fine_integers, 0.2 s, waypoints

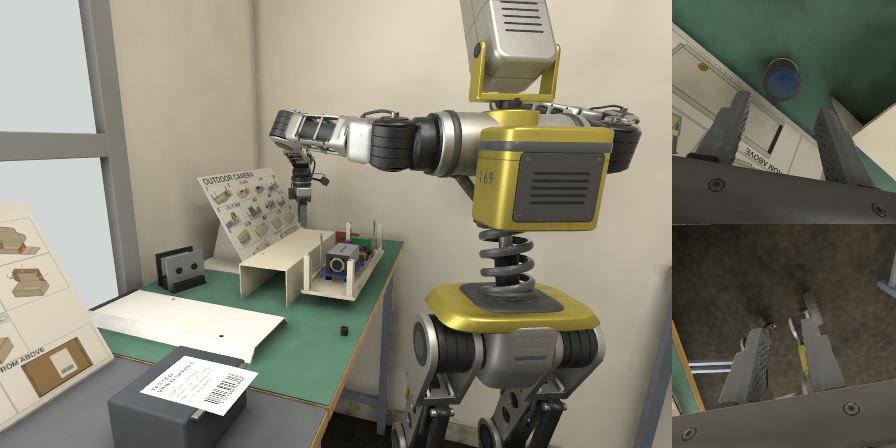R 400 -179 272, 0 0 -100, -21 -98 0, 28. L 542 401 100, 0 -1 -100, -99 -14 0, 52. Base. Camera -635 389 368, 97 -9 -23, -8 -100 2
40039,-17935,27214,-31229,3273,48,2816,54193,40077,10028,23645,-20620,83,5180,0,0,0

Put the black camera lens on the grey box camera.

40041,-17934,27210,-31231,3363,-37,2816,54288,39950,9076,23649,-20622,76,5180,1,3,2
